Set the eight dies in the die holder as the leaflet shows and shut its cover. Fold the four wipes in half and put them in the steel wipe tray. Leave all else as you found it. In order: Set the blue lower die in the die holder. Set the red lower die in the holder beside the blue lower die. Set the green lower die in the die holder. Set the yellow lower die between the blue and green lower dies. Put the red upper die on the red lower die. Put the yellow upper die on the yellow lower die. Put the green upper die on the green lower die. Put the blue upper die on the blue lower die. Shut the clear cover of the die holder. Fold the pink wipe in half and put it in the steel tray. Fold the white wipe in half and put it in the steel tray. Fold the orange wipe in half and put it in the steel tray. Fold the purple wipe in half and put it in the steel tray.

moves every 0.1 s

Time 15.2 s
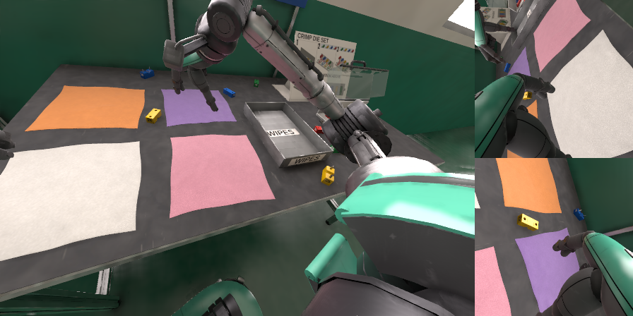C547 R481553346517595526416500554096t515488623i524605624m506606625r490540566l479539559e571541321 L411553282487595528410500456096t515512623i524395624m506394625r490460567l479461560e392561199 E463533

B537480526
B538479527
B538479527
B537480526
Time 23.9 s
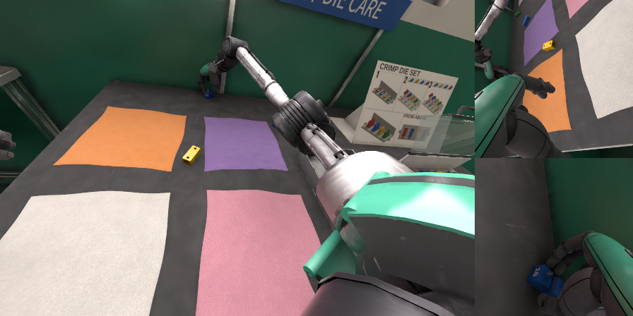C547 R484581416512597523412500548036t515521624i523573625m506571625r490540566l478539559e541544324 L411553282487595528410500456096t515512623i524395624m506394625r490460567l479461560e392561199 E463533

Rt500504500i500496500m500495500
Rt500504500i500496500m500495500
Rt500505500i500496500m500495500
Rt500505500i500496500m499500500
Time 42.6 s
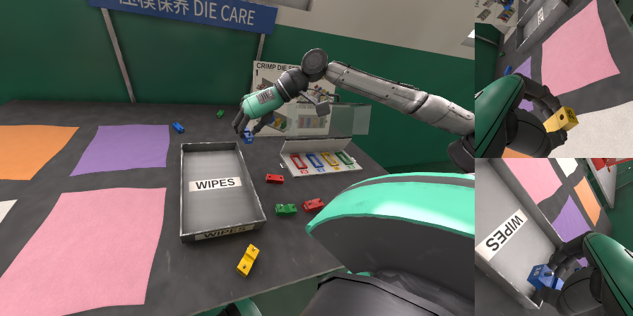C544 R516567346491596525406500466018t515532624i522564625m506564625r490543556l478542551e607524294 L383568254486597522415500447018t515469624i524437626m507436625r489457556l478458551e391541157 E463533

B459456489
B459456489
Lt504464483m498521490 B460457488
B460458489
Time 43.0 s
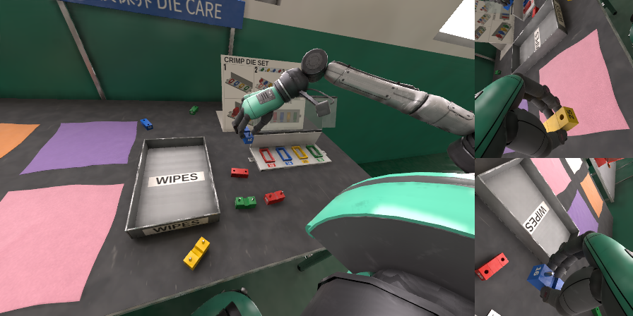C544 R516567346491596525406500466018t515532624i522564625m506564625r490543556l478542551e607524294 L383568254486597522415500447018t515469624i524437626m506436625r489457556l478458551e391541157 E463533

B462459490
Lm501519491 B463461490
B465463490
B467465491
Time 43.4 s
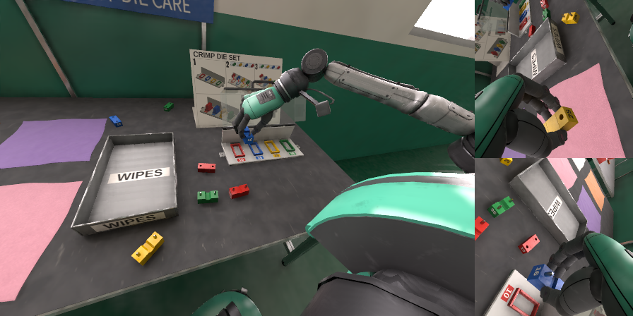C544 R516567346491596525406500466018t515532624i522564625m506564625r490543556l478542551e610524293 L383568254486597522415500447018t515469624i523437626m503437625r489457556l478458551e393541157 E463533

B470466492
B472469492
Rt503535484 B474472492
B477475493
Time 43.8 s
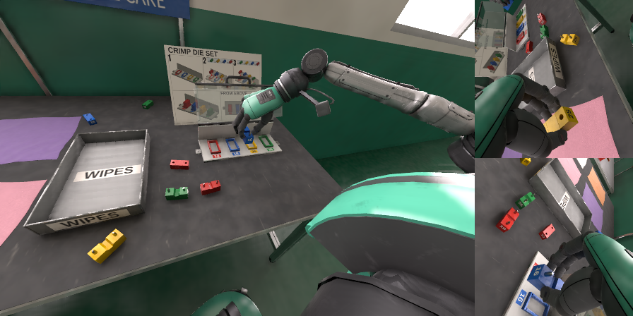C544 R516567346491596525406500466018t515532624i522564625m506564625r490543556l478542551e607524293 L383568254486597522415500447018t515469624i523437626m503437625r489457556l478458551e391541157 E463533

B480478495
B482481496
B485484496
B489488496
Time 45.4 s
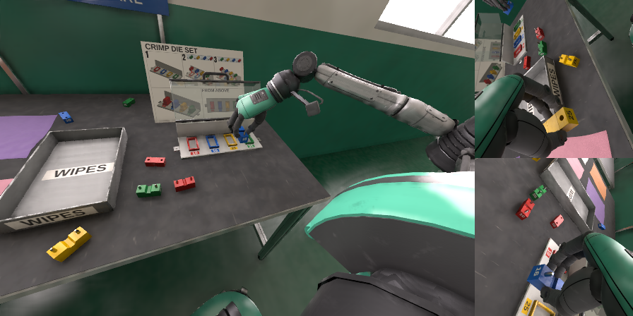C544 R511570350491596525406500466018t515532624i522564625m506564625r490543556l478542551e604529299 L383568254486597522415500447018t514470624i525438625m504437625r489457556l478458551e391541157 E463533

R477512519
R476512520501499501500
R476512519
R477512519
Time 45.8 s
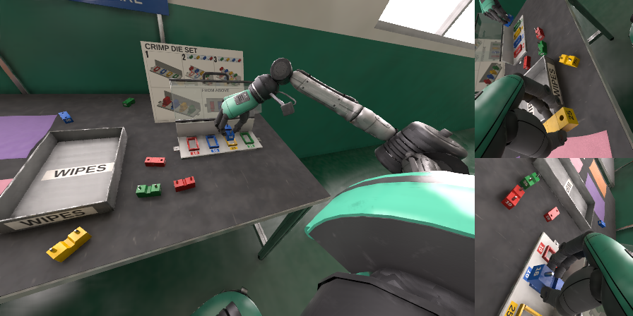C544 R501575358490596525406500465018t515532624i522564625m506564625r490543556l478542551e594542309 L383568254486597522415500447018t514470624i525438625m504437625r489457556l478458551e391541157 E463533

R477512519
R477513519
R480517516t502534484
R485521513
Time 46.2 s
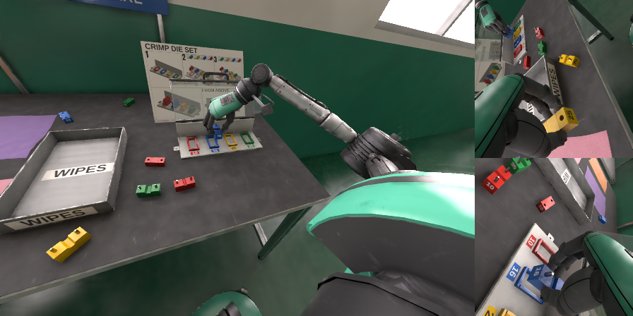C544 R492582366491596525406500465018t515532624i522564625m506564625r490543556l478542551e582550316 L383568254486597522415500447018t514470624i525438625m504437625r489457556l478458551e391541157 E463533

R491520509
R495515506
R498508502
hold
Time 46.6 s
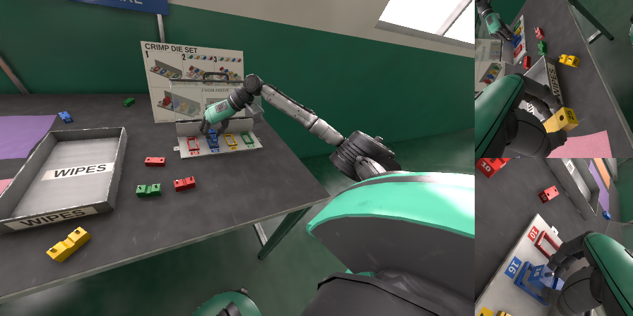C544 R489589369490596525406500465018t514532624i522564625m506564625r490543556l478542551e579554317 L383568254486597522415500447018t514470624i525438625m504437625r489457556l478458551e391541157 E463533

hold
Lt505463483i495520492m501519490
hold
hold
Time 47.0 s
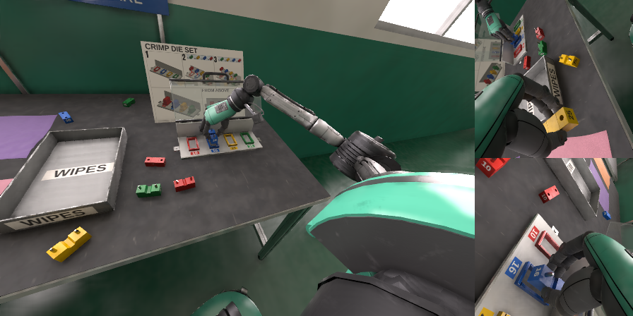C544 R489589369490596525406500465018t514532624i522564625m506564625r490543556l478542551e579554317 L383568254486597522415500447018t514470624i523437625m507437625r489457556l478458551e391541157 E463533

R500502501
R499505501499500500500
R499506500
R500504500
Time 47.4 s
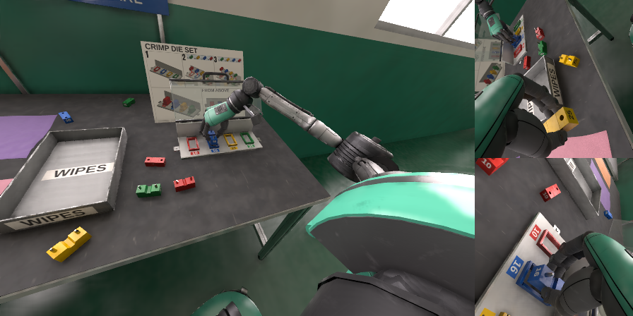C544 R488591369490596524406500465018t514532624i522564625m506564625r490543556l478542551e578555317 L383568254486597522415500447018t514470624i522437625m507437625r489457556l478458551e391541157 E463533

R501503500
R501503499
R500503499
R500502500
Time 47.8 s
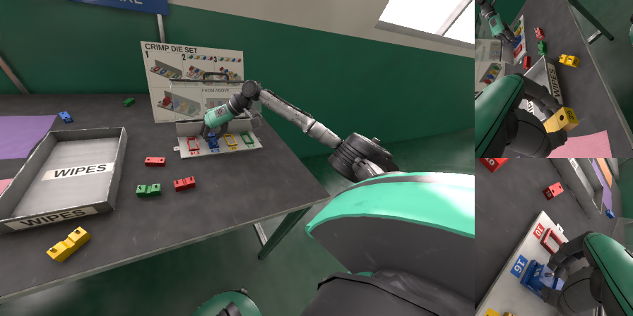C544 R488593369490596524406500465018t514532624i522564625m506564625r490543556l478542551e578555317 L383568254486597522415500447018t514470624i522437625m507437625r489457556l478458551e391541157 E463533

R500501500
hold
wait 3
R501500499
R501501499
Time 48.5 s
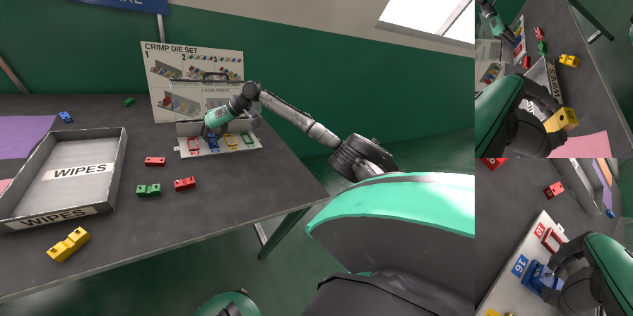C544 R488594369490596525406499465018t514532624i522564625m506564625r490543556l478542551e579555316 L383568254486597522415500447018t514470624i522437625m507437625r489457556l478458551e391541157 E463533

hold
Rt504534484
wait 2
R500502500500500500500
R500503500e501498500
R501505500e501498500 Lt506463483
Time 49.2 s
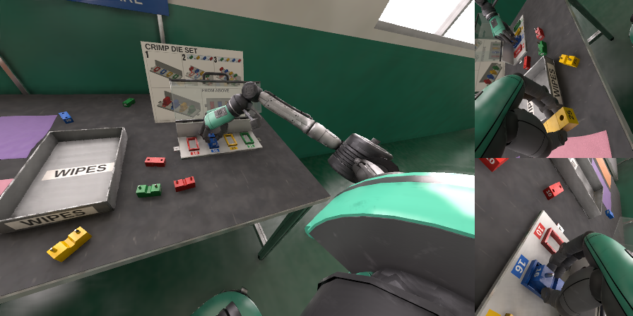C544 R488594369490596524406499465018t514531624i522564624m506564625r490543556l478542551e579555317 L383568254486597522415500447018t514470624i522437625m507437625r489457556l478458551e391541157 E463533

R501506500
hold
hold
R501503500
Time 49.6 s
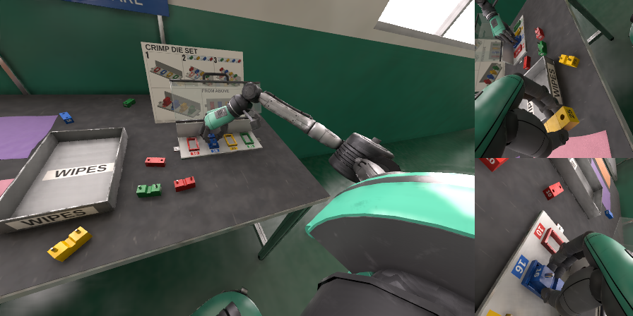C544 R488594369489596525406498465018t514531624i522563624m506564625r490543556l478542551e579555317 L383569254486597522415500447018t516470624i522437625m507438625r489457556l478458551e391541158 E463533

R501500500
R501498500
R501496500
hold
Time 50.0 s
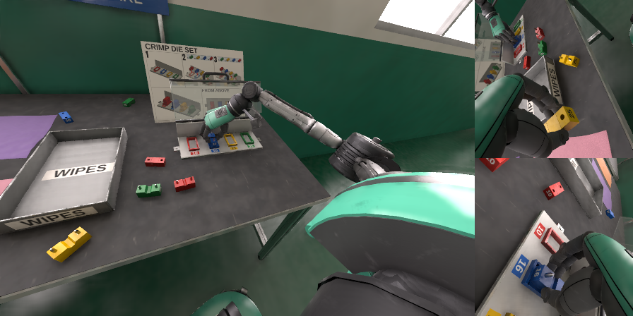C544 R489594369490597524406499465018t514531624i522564625m506564625r490543556l478542551e579555316 L383568254486597522415500447018t516470625i522437625m507438625r489457556l478458551e391541157 E463533

hold
Lt503463482i499520492m498518491
hold
hold
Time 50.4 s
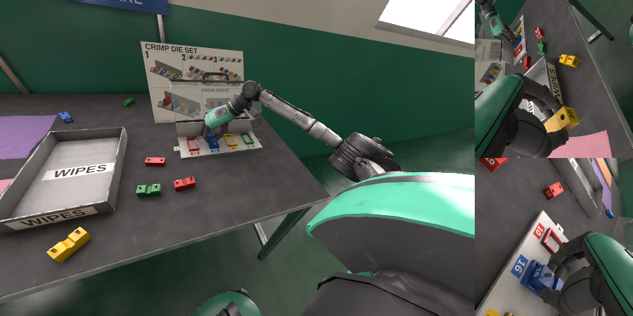C544 R488593369490596524406499465018t514531624i522564625m506564625r490543556l478542551e579554317 L383568254486597522415500447018t516470624i525438625m507437625r489457556l478458551e391541157 E463533

Li496518493
R500499500
R500501500
R500503499
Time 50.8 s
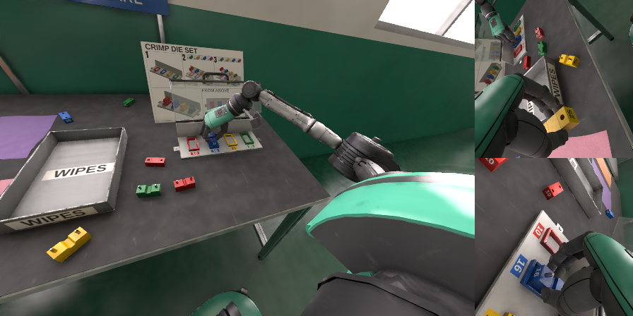C544 R488593369490596524406499465018t514531624i522564625m506564625r490543556l478542551e579555317 L383568254486597522415500447018t516470624i523437625m507437625r489457556l478458551e391541157 E463533

R501504499
R501505499 Li498519492
R501507500
R501507500
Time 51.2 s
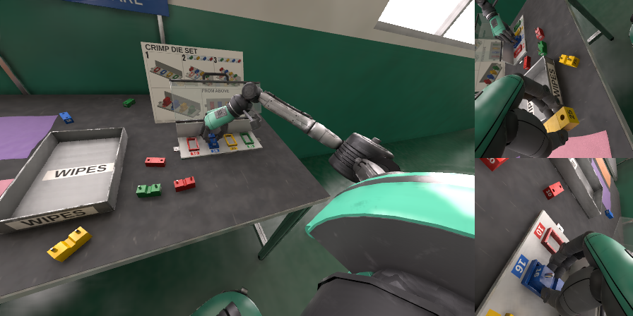C544 R488594369489596525406499465018t514531624i522563624m506564625r490543556l478542551e579555317 L383568254486597522415500447018t516470624i525438625m507437625r489457556l478458551e391541158 E463533

R501507500
hold
hold
R501509500t505536484m499484493
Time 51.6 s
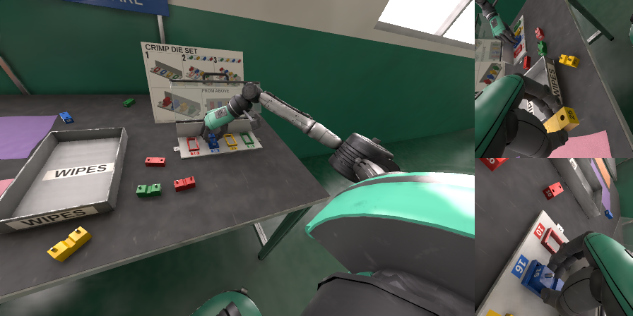C544 R488594369489596525406498465018t514531624i522563624m506563625r490543556l478542551e579555317 L383568254486597522415500447018t515470624i525438625m507437625r489457556l478458551e391541158 E463533

R501510500
R501512500
R501513500
hold
Rt506538482i499484495m501483492
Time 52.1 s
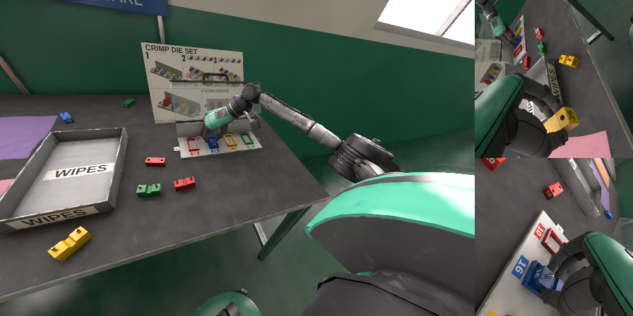C544 R488594370488596525406498465018t514530624i522562624m504563625r490543556l478542551e579555317 L383568254486596522415500447018t515470624i525438625m507437625r489457556l478458551e391541158 E463533

hold
hold
R501509501
R501505500
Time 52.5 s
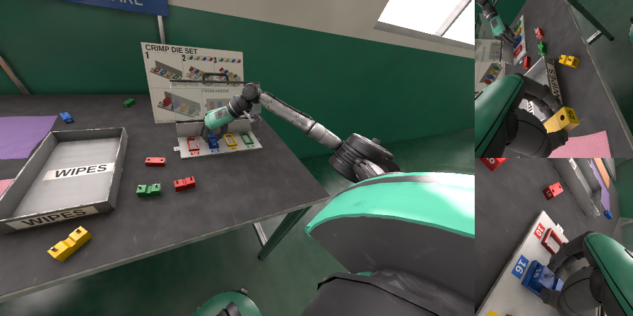C544 R488594369488596525406498465018t514530624i522563624m506563625r490543556l478542551e579555317 L383568254486597522415500447018t515470624i525438625m507437625r489457556l478458551e391541158 E463533

R501502500
R501500500
R501498500
R501497500
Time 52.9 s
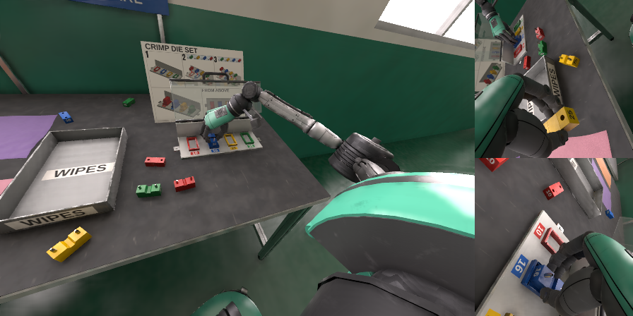C544 R488594369490596524406499465018t515531624i522563625m506563625r490543556l478542551e579555316 L383568254486597522415500447018t515470624i525438625m507437625r489457556l478458551e391541157 E463533

hold
R501497500 Lt505462482i496518493
hold
hold
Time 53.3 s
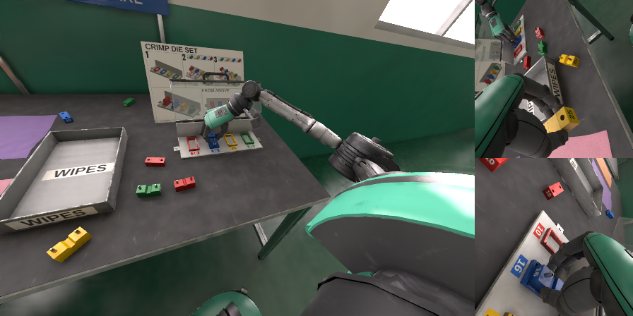C544 R488593369490596524406499465018t515531624i522564625m506563625r490543556l478542551e579555317 L383568254486597522415500447018t516470624i524438625m507437625r489457556l478458551e391541157 E463533

R500500499
R500502499
Rt504537482i499482493m499482491
hold
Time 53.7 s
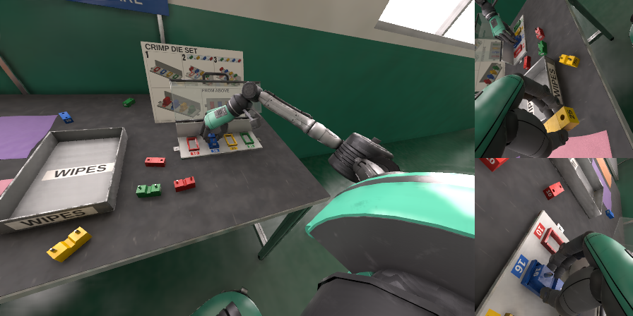C544 R488594369490596524406499465018t515531624i522564625m506563625r490543556l478542551e579555317 L383568254486597522415500447018t516470624i524438625m507437625r489457556l478458551e391541157 E463533

hold
R501500500t502520493i498491497m500491496
R501499500t500501500i499500500m501500500
Rt500499500i499501500m500501500
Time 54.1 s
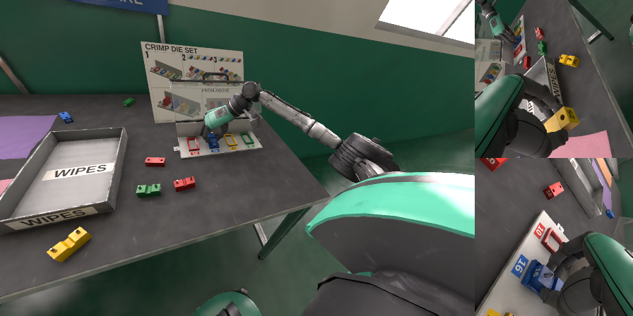C544 R488594369490596524406499465020t515529625i523565625m506565626r490543556l478542551e579555317 L383568254486597522415500447018t516470624i524438625m507437625r489457556l478458551e391541157 E463533

Rt500499500i500502500m500501500
Rt500499500i500502500m499502500
Rt500498500i500503500m500502500
Rt500492499i500508500m500507499r500498503l500499503
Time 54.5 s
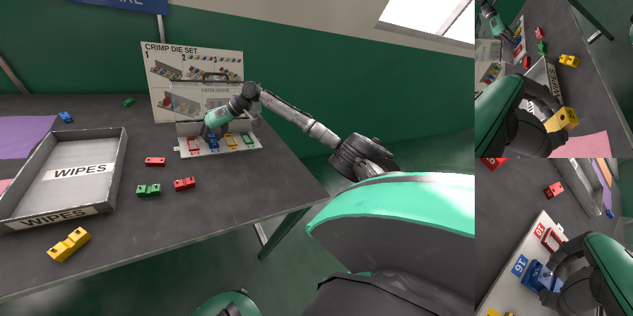C544 R488594369490596524406499465024t515528625i523567625m506567626r490543556l478542551e579555317 L383568254486597522415500447018t516470624i524438625m507437625r489457556l478458551e391541157 E463533

Rt500493499r500497504
Rt500495500i501504500m500504500r500498506l501498506
Ri501499500
Rt500503500m500498500r500500506l501499505
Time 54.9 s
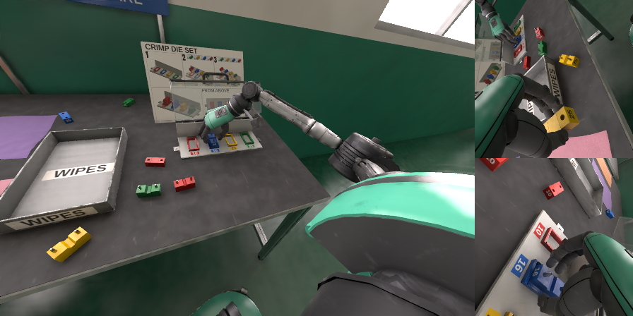C544 R488594369490596525406499465036t515521624i524572625m506572625r490540562l479539557e579555317 L383568254486597522415500447018t516470624i524438625m507437625r489457556l478458551e391541157 E463533

Rt500505500i500496500m500495500
Rt500505500i500496500m500495500
R500500499t500504500i500496500m500495500
Rt500503500i500496500m500495500
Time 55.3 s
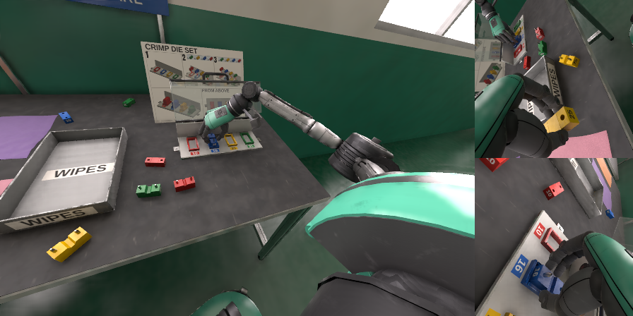C544 R488594369490596524406499465026t515527624i524568625m506567625r490540566l479539559e579555317 L383568254486597522415500447018t516470624i524438625m507437625r489457556l478458551e391541157 E463533

Rt500503500i500496500m500495500
Rt500503500i500496500m500495500
Rt500504500i500501500m500500499
Rt500506498i499498499m500496498
Rt502521493i498491497m500489495r500500498l500500498
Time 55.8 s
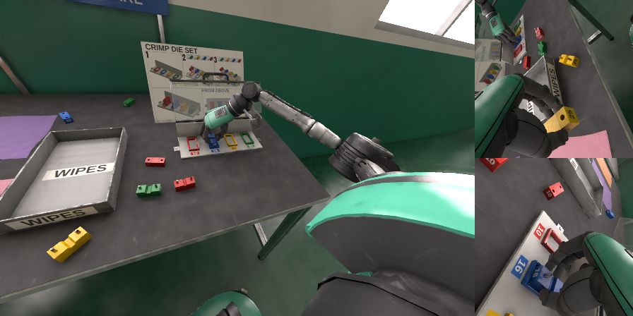C544 R488594369490596525406499465022t515529624i524566625m506565625r490540566l479539559e579555317 L383568254486597522415500447018t516470624i524438625m507437625r489457556l478458551e391541157 E463533

Rt504532486i498483494m499482492r500500497
Rt504535484i498482494m499480491l501500497
Ri498482494r500500497
Rr500500497l501501498
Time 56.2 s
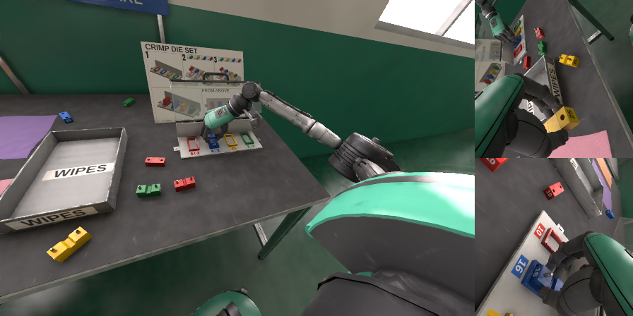C544 R488594369490596524406499465018t515531624i523564625m507563625r490540563l479539557e579555317 L383568254486597522415500447018t516470624i524438625m507437625r489457556l478458551e391541157 E463533

Rl500500498
Rr500500497l500500498
hold
Rr500501497l500501498
R501502500
R501504500
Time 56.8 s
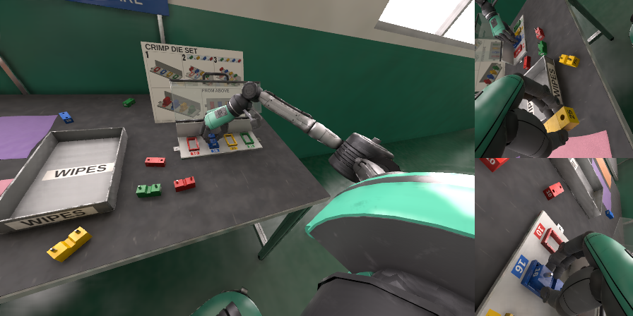C544 R488594369490596525406499465018t515531624i523564625m507563625r490541558l479540553e579555317 L383568254486597522415500447018t516470624i524438625m507437625r489457556l478458551e391541157 E463533

R501506500r500501498l500501498
R500508501
R500509501
R501510501r500501499
hold
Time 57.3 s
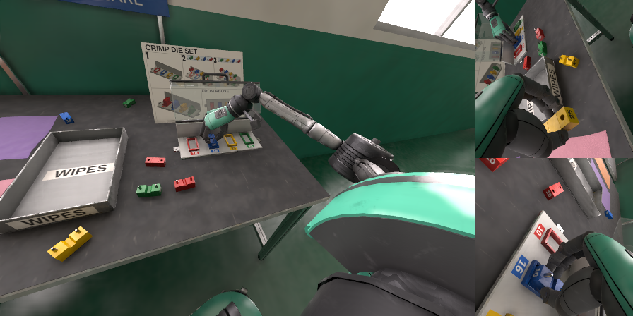C544 R488594369489596525406498465017t515531624i523564625m507563625r490542556l478541551e579555317 L383568254486597522415500447018t516470624i524438625m507437625r489457556l478458551e391541158 E463533

hold
R501507501
R501503501
R500499500
R500496500
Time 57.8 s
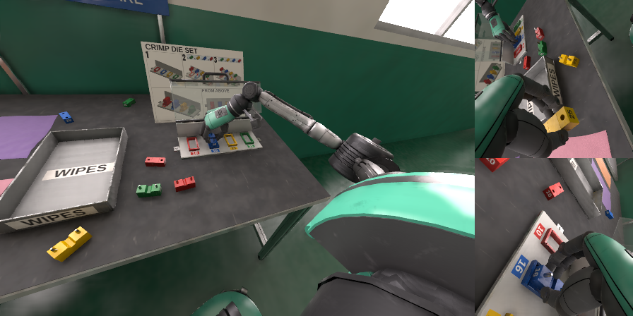C544 R488594369490596524406499465017t515531624i523564625m507563625r490542556l478541551e579555317 L383568254486597522415500447018t516470624i524438625m507437625r489457556l478458551e391541157 E463533

hold
R501498500
hold
hold
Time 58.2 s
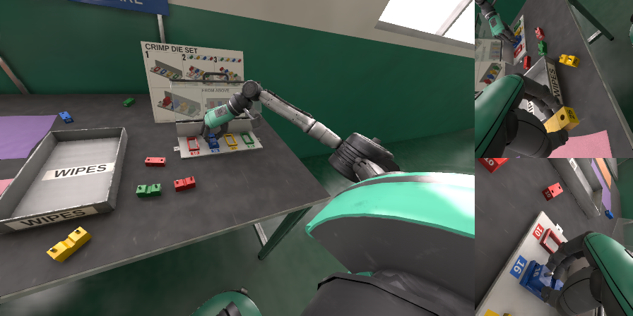C544 R488593369490596524406499465017t515532623i524564625m507563625r490542556l478541551e579555317 L383568254486597522415500447018t516470624i524438625m507437625r489457556l478458551e391541157 E463533

R501501500
R501503500
hold
Rt506534484r499501500
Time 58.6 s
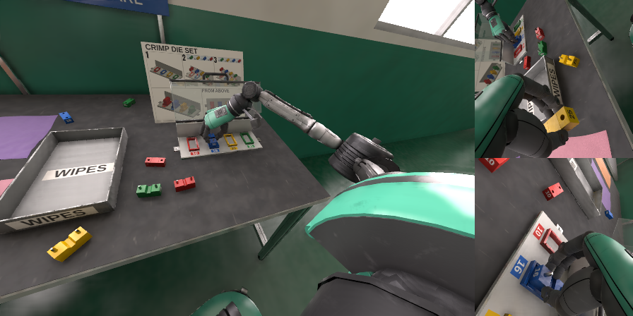C544 R488593369489596525406499465017t515532623i524564625m507563625r490542556l478541551e579555317 L383568254486597522415500447018t516470624i524438625m507437625r489457556l478458551e391541157 E463533

hold
hold
Rt503518494i499491497m499491497
Rt499500500i500499500m500499500r501499500
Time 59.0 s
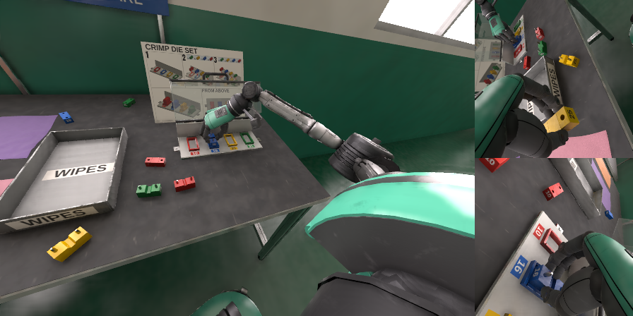C544 R488593369489596525407499465018t515531624i524565625m507563625r490543556l478541551e579555317 L383568254486597522415500447018t516470624i524438625m507437625r489457556l478458551e391541157 E463533

Rt500499500i500501500m500501500
Rt500499500i500502500m500502500
Rt500499500i500502500m500503501
Rt500498500i500503500m500504501
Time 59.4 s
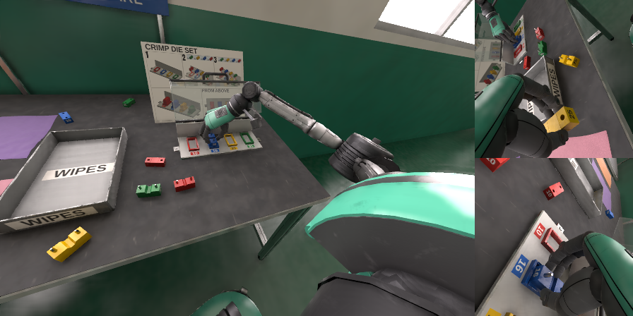C544 R488594369490596525406499465022t515529624i524567625m507565625r491542556l478541551e579555317 L383568254486597522415500447018t516470624i524438625m507437625r489457556l478458551e391541157 E463533

Rt500491500i500509500m500509501r499500503l500500502
Rt500486500i500515500m499516500r499499504l500499503
Ri500510500m499513500r500497505l501498506
Rm499506500r500499506
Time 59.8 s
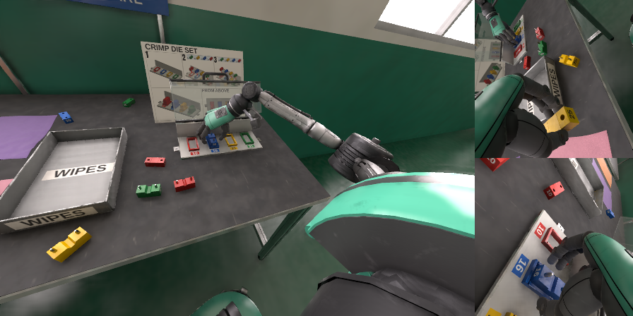C544 R488594369490596524406499465049t514516624i524580625m507580625r490540561l478540555e579555316 L383568254486597522415500447018t516470624i524438625m507437625r489457556l478458551e391541157 E463533

Rl500500503
Rt501499500r500501503l500500502
Rr500500502l500500502
Rr500500502
R500496500
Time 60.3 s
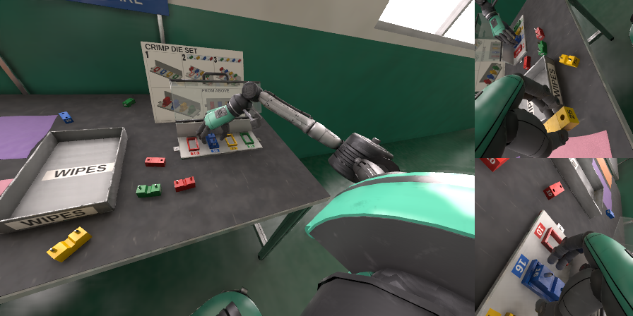C544 R488594369490596524406499465050t515514624i524580625m506579625r490540566l478539559e579555317 L383568254486597522415500447018t516470624i524438625m507437625r489457556l478458551e391541157 E463533

R500490500
R501482498
R503477494
R502477489500503500500
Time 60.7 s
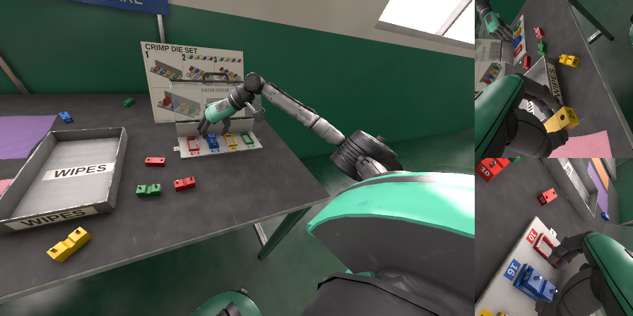C544 R489586367490596525406499465050t515514624i524580625m506579625r490541566l478539559e579553317 L383568254486597522415500447018t516470624i524438625m507438625r489457556l478458551e391541157 E463533

R500481486499507500500
R497487485499511500500
R495494484500515500500
R494499483500516500500e512490495
